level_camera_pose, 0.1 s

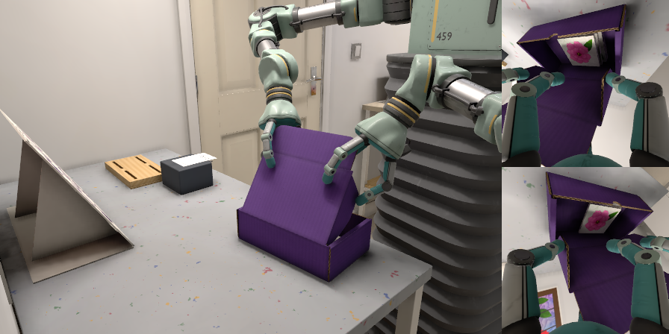R 58 267 758, -2 80 -60, 49 -51 -70, 72, tips 0 -43 146, 38 22 147, -39 23 147. L 166 267 651, -60 80 -3, 71 52 -47, 72, tips 0 43 147, 38 -22 147, -39 -23 146. Base. Camera 416, -1 33 94, 100 3 0
R514567440498580440549449430072t500500500i500500500m500500500 L541567413440580497571552453072t500500500i500500500m500500500 B500500500

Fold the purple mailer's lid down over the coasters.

R517572442489571430556447437071m502499500 L544572415431571486565553446070t500501500m501502500
